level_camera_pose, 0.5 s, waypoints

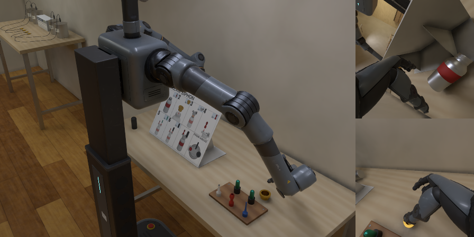R 397 894 1103, -51 71 48, 75 9 65, 47, tips 17 3 124, 27 90 125, 6 44 75, -13 40 66. L 128 826 1696, 38 92 -13, 30 1 96, 96, tips 17 13 122, 29 -102 125, 6 -107 125, -18 -107 121. Base. Camera 1010, -1 49 87, 100 1 0
R599724526449571548575509565047t500500500i500500500m500500500r500500500 L532707674538592487530501596096t500500500i500500500m500500500r500500500 B500500500

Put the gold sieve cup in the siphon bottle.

R597739518451571550578511562047 L523725672538591486533501594096t500501500i500496498m500500499r500500501
